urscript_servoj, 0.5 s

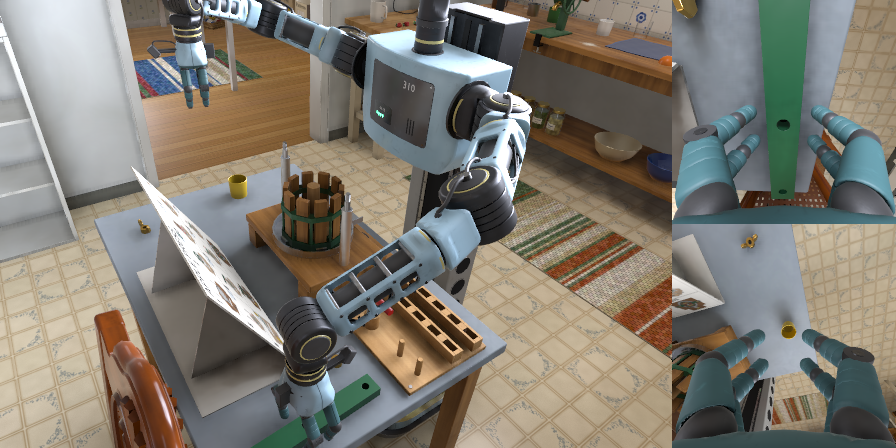R joints 115 68 -95 99 -78 106 -43, 453 -350 291, 0 0 -100, -26 -97 0, 38, tips 19 -27 131, 19 27 131, -19 26 131, -19 -26 131. L joints 90 40 -120 53 -71 66 102, 582 376 19, 0 0 -100, -5 100 0, 56, tips 19 36 131, 19 -36 131, -19 -36 131, -19 35 131. Torso joints 629. Base. Camera 807 749 734, -47 -66 -59, -83 56 4
servoj([2.0130, 1.1870, -1.6618, 1.7196, -1.3579, 1.8536, -0.7519]) # right
rq_move(169) # right
set_thumb([0.019, -0.027, 0.131]) # right
set_index([0.019, 0.027, 0.131]) # right
set_middle([-0.019, 0.026, 0.131]) # right
set_ring([-0.019, -0.026, 0.131]) # right
servoj([1.5734, 0.6928, -2.1024, 0.9197, -1.2321, 1.1550, 1.7792]) # left
rq_move(127) # left
set_thumb([0.019, 0.036, 0.131]) # left
set_index([0.019, -0.036, 0.131]) # left
set_middle([-0.019, -0.036, 0.131]) # left
set_ring([-0.019, 0.035, 0.131]) # left
set_torso([0.629])
set_base([0.000, 0.000, 0.0000])

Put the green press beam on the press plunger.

rq_move(170) # right
set_index([0.019, 0.026, 0.131]) # right
set_ring([-0.019, -0.027, 0.131]) # right
servoj([1.5465, 0.6812, -2.0997, 0.8983, -1.2306, 1.1347, 1.7700]) # left
rq_move(131) # left
set_thumb([0.019, 0.033, 0.131]) # left
set_index([0.019, -0.033, 0.131]) # left
set_middle([-0.019, -0.033, 0.131]) # left
set_ring([-0.019, 0.033, 0.131]) # left
set_base([0.000, 0.000, 0.0003])
